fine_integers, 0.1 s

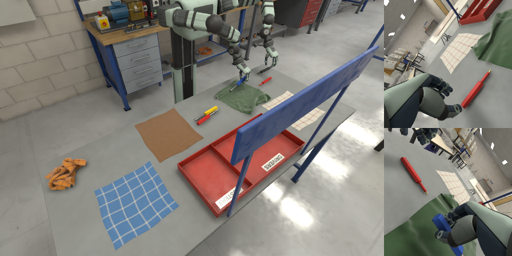R 426 122 67, 1 0 -100, 97 22 1, 16, tips 13 21 105, 18 48 105, 4 50 106, -11 52 102. L 444 332 112, 0 0 -100, -100 -4 0, 30, tips 13 -18 105, 17 -60 105, 4 -61 105, -11 -61 102. Base. Camera 1146 -794 770, -57 39 -72, 58 82 -1
42640,12197,6667,19522,24501,112,1553,1338,2107,10465,1797,4838,10538,361,5003,10552,-1078,5167,10212,44394,33189,11241,-22622,21752,0,3009,1272,-1792,10468,1718,-6048,10536,362,-6074,10543,-1066,-6119,10199,0,0,0

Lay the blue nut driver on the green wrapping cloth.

42667,12244,6190,19516,24498,104,85,1529,4087,9928,1722,3414,10000,391,4435,10314,-1057,4961,10140,44373,33204,11240,-22623,21752,-4,2986,1263,-1813,10465,1717,-6101,10507,365,-6080,10540,-1062,-6047,10197,-11,21,3
